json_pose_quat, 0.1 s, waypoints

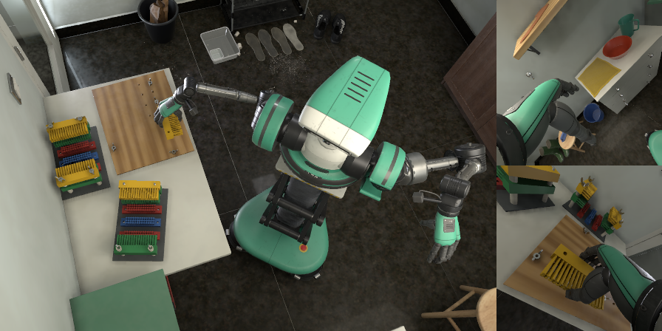R 24 -644 105, 0 1 -100, 73 -68 0, 65, tips 17 7 125, 21 87 126, 4 87 125, -12 87 122, -27 86 110. L 197 401 482, 1 0 -100, -87 -50 -1, 96, tips 15 12 123, 21 -106 124, 4 -106 125, -13 -107 122, -28 -104 102. Base. Camera 783 -35 1766, -40 -12 -91, -43 90 7
{"right": {"position": [0.024, -0.644, 0.105], "rotation": [0.002, -0.916, -0.400, -0.002], "gripper": 0.065, "thumb": [0.017, 0.007, 0.125], "index": [0.021, 0.087, 0.126], "middle": [0.004, 0.087, 0.125], "ring": [-0.012, 0.087, 0.122], "little": [-0.027, 0.086, 0.110]}, "left": {"position": [0.197, 0.401, 0.482], "rotation": [0.001, -0.865, 0.502, -0.004], "gripper": 0.096, "thumb": [0.015, 0.012, 0.123], "index": [0.021, -0.106, 0.124], "middle": [0.004, -0.106, 0.125], "ring": [-0.013, -0.107, 0.122], "little": [-0.028, -0.104, 0.102]}, "base": [0.000, 0.000, 0.000]}

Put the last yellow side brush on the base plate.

{"right": {"position": [0.053, -0.634, 0.178], "rotation": [0.001, -0.918, -0.396, 0.001], "gripper": 0.050, "thumb": [0.020, 0.063, 0.106], "index": [0.020, 0.053, 0.120], "middle": [0.004, 0.069, 0.122], "ring": [-0.012, 0.079, 0.122]}, "left": {"position": [0.198, 0.401, 0.481]}, "base": [0.000, 0.001, 0.001]}
